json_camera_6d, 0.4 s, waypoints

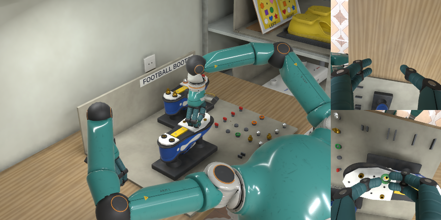R 119 50 1709, 6 86 50, -48 47 -74, 13, tips 0 -17 130, 12 14 131, -12 12 131. L -173 214 1441, 6 86 51, -81 -25 52, 62, tips 0 40 145, 12 -39 146, -12 -39 147. Base. Camera 1076, -5 -86 -50
{"right": {"position": [0.119, 0.050, 1.709], "rotation": [0.876, 0.198, -0.439, -0.478, 0.467, -0.744], "gripper": 0.013, "thumb": [0.000, -0.017, 0.130], "index": [0.012, 0.014, 0.131], "middle": [-0.012, 0.012, 0.131]}, "left": {"position": [-0.173, 0.214, 1.441], "rotation": [-0.578, 0.445, -0.684, -0.814, -0.254, 0.522], "gripper": 0.062, "thumb": [0.000, 0.040, 0.145], "index": [0.012, -0.039, 0.146], "middle": [-0.012, -0.039, 0.147]}, "base": [0.000, 0.000, 0.000]}

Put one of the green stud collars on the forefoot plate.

{"right": {"position": [0.118, 0.056, 1.712], "rotation": [0.880, 0.195, -0.434, -0.472, 0.469, -0.746], "gripper": 0.000, "thumb": [0.000, -0.011, 0.127], "index": [0.012, 0.010, 0.129], "middle": [-0.012, 0.008, 0.129]}, "left": {"position": [-0.172, 0.214, 1.441], "rotation": [-0.577, 0.446, -0.684, -0.814, -0.254, 0.522], "gripper": 0.063, "thumb": [0.000, 0.041, 0.145], "index": [0.012, -0.039, 0.146], "middle": [-0.012, -0.039, 0.147]}, "base": [0.000, 0.000, 0.000]}
